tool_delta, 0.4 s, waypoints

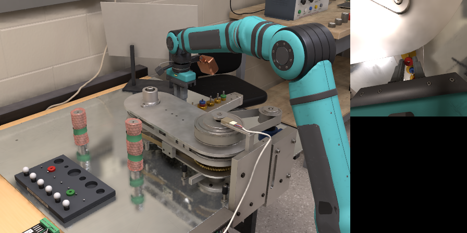R 19 616 1365, 0 100 0, -64 0 76, 23. Base. Camera 730, 0 45 90, 100 0 0

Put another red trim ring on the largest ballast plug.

R500501506500500500477 B500500500
